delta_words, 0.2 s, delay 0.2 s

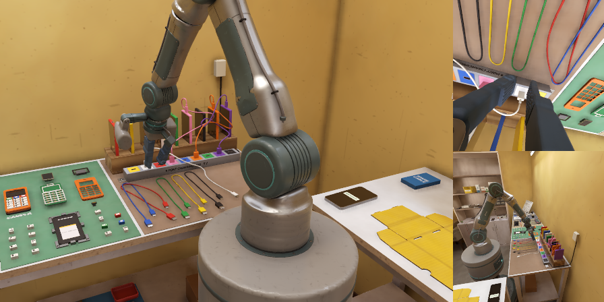R -219 555 1209, -19 95 25, -87 -4 -49, 24. Base. Camera 622, 1 39 92, 100 -3 0

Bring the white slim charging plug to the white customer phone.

R right 47 up 2 near 13 tipnear 7 ccw 2 tipright 9 B500500500
